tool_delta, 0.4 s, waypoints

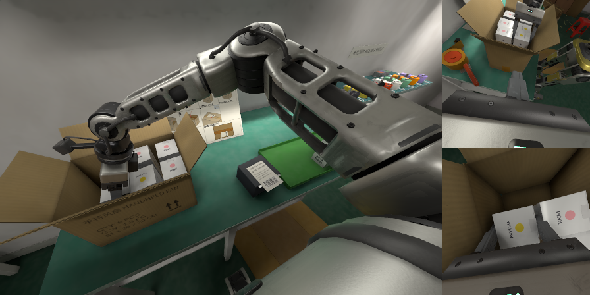R -281 356 208, -34 93 -16, -43 -1 90, 73. L -522 247 93, 72 58 39, 48 0 -88, 0. Base. Head -26 44. Camera 522, 0 69 72, 100 0 0

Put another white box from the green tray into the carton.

R499500502500500500507 L500500500500500500501 B500500500
